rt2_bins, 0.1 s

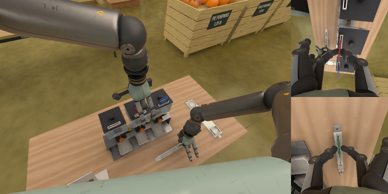R 324 -279 57, -6 -2 -100, -94 -35 7, 8, tips 0 -15 144, 23 102 129, 0 11 146, -23 101 131. L 408 -22 426, -6 -2 -100, 94 35 -7, 0, tips 0 9 144, 23 -79 145, 0 -7 146, -23 -78 145. Base. Camera 129 -11 864, 59 -7 -80, -12 -99 0

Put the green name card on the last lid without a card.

0 128 128 128 128 128 128 254 128 129 128 128 128 128 128 127 128 128 128 128 128 128 128 128 128 128 255 128 128 128 128 128 128 128 128 128 128 128 128 128 128 128
